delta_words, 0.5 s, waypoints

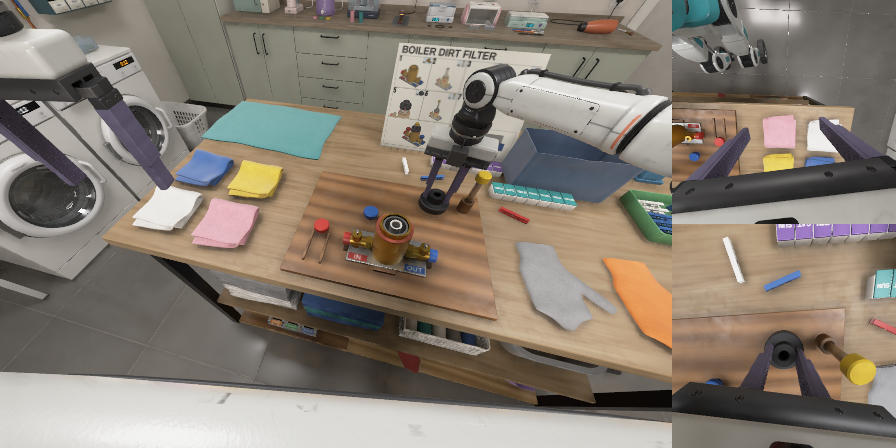R 263 431 431, 0 100 0, 90 0 -44, 41. L -320 226 263, 0 100 0, -100 0 6, 128. Camera 487, 0 79 61, 100 0 0

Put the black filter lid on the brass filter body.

R left 30 up 78 near 30 ccw 19 close 12 L right 0 tipaway 0
